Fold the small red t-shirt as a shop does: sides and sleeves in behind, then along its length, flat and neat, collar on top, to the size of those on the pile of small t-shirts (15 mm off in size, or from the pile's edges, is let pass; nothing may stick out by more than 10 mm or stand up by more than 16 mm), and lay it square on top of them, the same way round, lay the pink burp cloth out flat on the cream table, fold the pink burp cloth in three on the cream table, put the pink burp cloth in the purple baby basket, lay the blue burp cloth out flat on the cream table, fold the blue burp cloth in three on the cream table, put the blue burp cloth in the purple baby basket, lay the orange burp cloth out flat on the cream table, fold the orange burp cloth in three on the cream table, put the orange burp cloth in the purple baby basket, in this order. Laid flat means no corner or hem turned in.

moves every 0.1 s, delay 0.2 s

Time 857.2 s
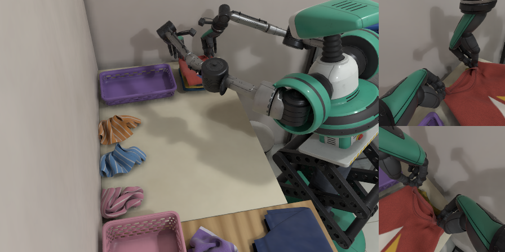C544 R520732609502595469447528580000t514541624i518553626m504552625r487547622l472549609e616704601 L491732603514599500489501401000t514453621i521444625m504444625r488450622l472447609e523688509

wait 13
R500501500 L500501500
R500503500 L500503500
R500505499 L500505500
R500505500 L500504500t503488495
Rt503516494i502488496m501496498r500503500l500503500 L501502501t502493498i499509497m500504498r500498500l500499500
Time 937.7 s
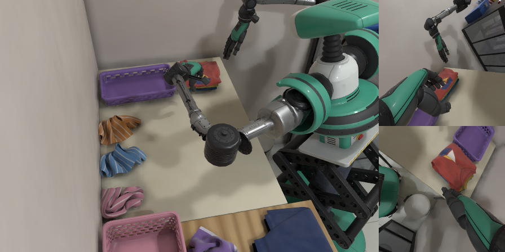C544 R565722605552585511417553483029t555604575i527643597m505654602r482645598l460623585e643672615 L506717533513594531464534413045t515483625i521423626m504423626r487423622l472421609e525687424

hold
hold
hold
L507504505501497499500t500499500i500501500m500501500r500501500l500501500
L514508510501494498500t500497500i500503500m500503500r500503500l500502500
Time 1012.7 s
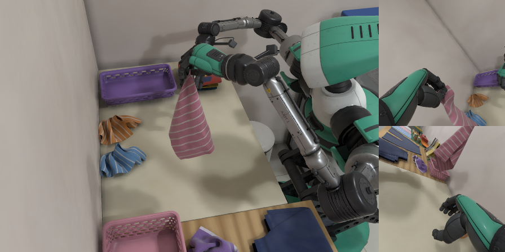C544 R508709514493598484461483409050t515515625i521579625m504579625r488580622l472582609e582686597 L503637441455582535565557449000t515451620i522446625m504446624r488449622l472447609e587664365

hold
hold
hold
hold
hold
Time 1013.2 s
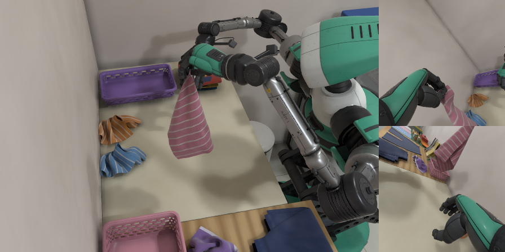C544 R508709514493598484461483409050t515515625i521579625m504579625r488580622l472582609e582686597 L503637441455582535565557449000t515451620i522446625m504446624r488449622l472447609e587664365

hold
hold
hold
hold
hold
hold
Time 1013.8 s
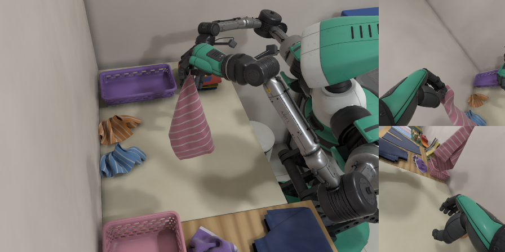C544 R508709514493598484461483409050t515515625i521579625m504579625r488580622l472582609e582686597 L503637441455582535565557449000t515451620i522446625m504446624r488449622l472447609e587664365

hold
hold
hold
hold
R500499499498501498500 L501500502500502500500
R499499498496502495500r500499500 L501500503500503500500
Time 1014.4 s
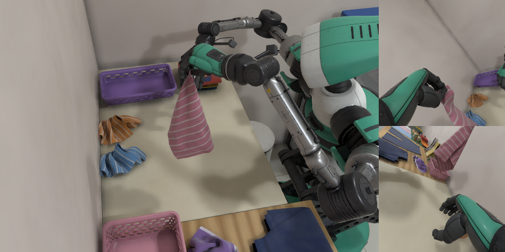C544 R508709514493598484461483409050t515515625i521579625m504579625r488580622l472582609e582686597 L503637441455582535565557449000t515451620i522446625m504446624r488449622l472447609e587664365

R499499498495503494500 L501501504500503500500
R499498498495503494500 L501501504500503500500
R500498497495503495500 L501501504500504500500
R500498497494503494500t500501500i500499500l500499500 L501501504500504500500
R499499498494503494500m500499500 L501501504500504500500
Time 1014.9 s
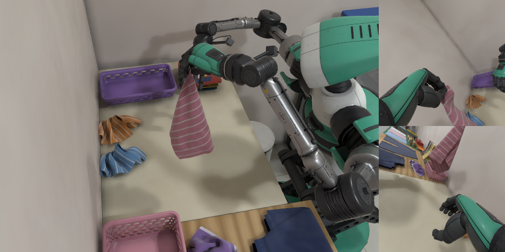C544 R508709513501597477456480413050t515515625i521579625m504579625r488580622l472582609e581686597 L504637443457582538562557446000t515451620i522446625m504445624r488449622l472447609e586664366

R498499498494503494500 L501501505500504500500
R499499497494503494500 L501501505500504500500
R499498497494503493500r500499500 L501501505500504500500
R499498497494503493500 L501501504500504500500e499500501
R499499497494503493500t500502500i500499500 L501501505500505500500
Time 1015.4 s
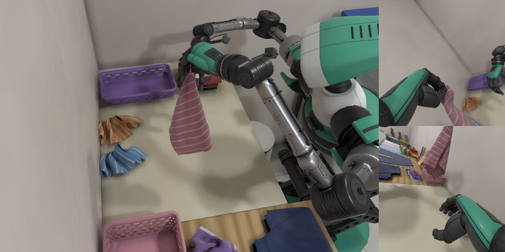C544 R508708511510594466448476418048t515515625i521579626m504579625r488580622l472581609e581686596 L504638446460582541558557442000t515451620i522446625m504445624r488449622l472447609e584666367

R499499497493504493500t500501500m500499500 L502501505500505500500
R499499497493504492500r500499500l500499500 L502502506500505500500
R499498497493504492500 L501502506500505500500
R499498496492504492500 L501501506500505500500
R499498496492504492500 L501501505501505500500
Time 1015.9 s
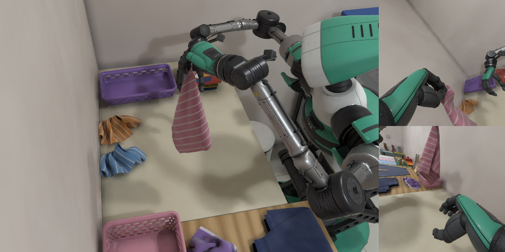C544 R508707509521587455440475424046t515516625i521578626m504578625r488578622l472580609e580686596 L505639449463582544552557437000t515451620i522446625m504445624r488449622l472447609e582666368

R499498497492504492500i500499500m500499500 L502502506501505500500
R499499497492504492500 L502502506500506500500
R499499497492504491500t500501500r500499500l500499500 L502501507500506500500
R500499496492504491500 L501501507500505500500
R500499496492504491500t500502500i500499500 L501502506500505500500
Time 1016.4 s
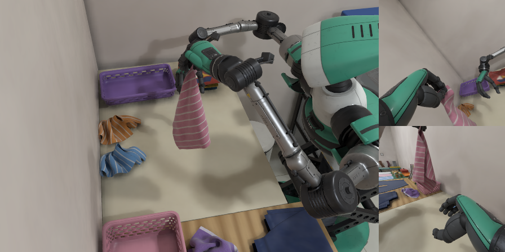C544 R507706507529575441431475433046t515516625i521577626m504577625r488578622l472580609e580687596 L505640452468582548546557432000t515451620i522446625m504445624r488449622l472447609e579668370

R499499496492505491500t500501500 L502502506500506500500
R499499496492505491500t500502500 L501502506500506500500
R500499496492504492500t500500499m500499500 L501501506500505500500
R500499496492504492500r500499500l501499500 L501502507500505500500
R500499496492504492500t500499500 L502502506500505500500
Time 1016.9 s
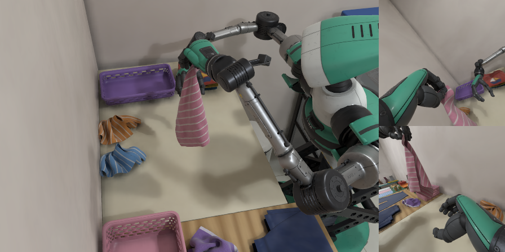C544 R507705504536560429421478442043t515518625i521576626m504577625r488577622l472579609e580688596 L506641456473582551539557428000t515451620i522446625m504445624r488449622l472447609e576670373

R500499496492504492500t500501500i500499500 L502501506500506500500
R499499496492504492500t500500501 L501501506500505500500
R499499496493504492500 L501502506500505500500
R500499496493503492500 L501502506500505500500
R501499497494503493500t500501500m500499500r500499500l500499500 L501501505500504500500
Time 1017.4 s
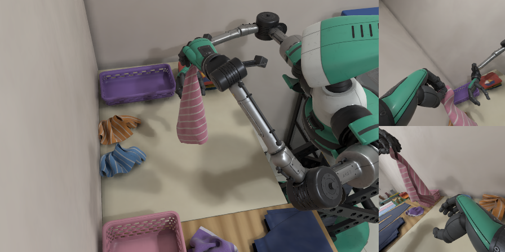C544 R507704502538544419414483451042t515518625i521575626m504576625r488576622l473578609e581689597 L507642459478582553532557425000t515451620i522446625m504445624r488449622l472447609e573671376

R500499497495503494500 L501500504500503500500
R500500498496502495500e501506499 L502500503500503500500
R500500498497502496500 L501500503500503500500e500497502
R500501497497502496500e501506500 L500501503500503500500e500497501
R501497496495502496500e501507500 L501499503500503501500e498499502
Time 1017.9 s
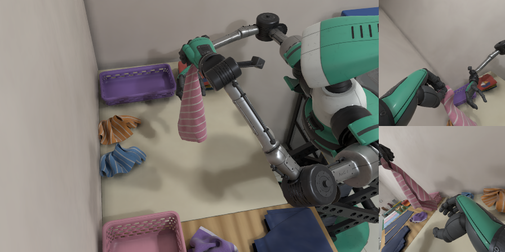C544 R507704500538531413411489456041t515519625i521575626m504575625r488576622l473578609e582690597 L507643461482582554526557422000t515451620i522446625m504445624r488449622l472447609e571672378

R502501496495502494500e503514500 L501503504500503500500
R500499497494503494500e503514500 L501500504500503500500
R500501497494503494500 L501502504500504500500
R500499497494503494500 L501501504500504500500
R500498497495503494500i500499500r500499500l500499500 L501501504500503500500
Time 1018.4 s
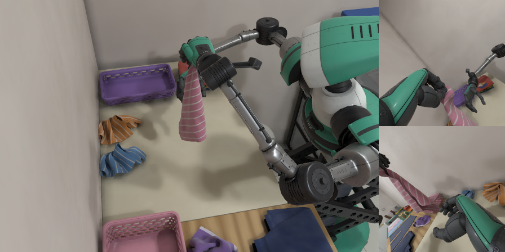C544 R507703498537520409408494462041t515519625i521575626m504575625r488576622l473578609e583694597 L508644463485582555522557421000t515451620i522446625m504445624r488449622l472447609e570671380

R501500497495503494500 L502500504500503500500
R501500498496502496500 L501500504500503500500
R500500499498501498500
hold
hold
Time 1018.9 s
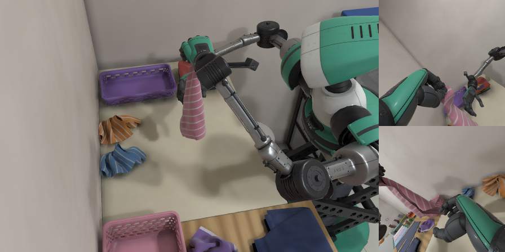C544 R507703497534509406406500466041t515519625i521574626m504575625r488575622l473577609e584698597 L508644465488582556517557420000t515451620i522446625m504445624r488449622l472447609e568672383

hold
hold
hold
hold
hold
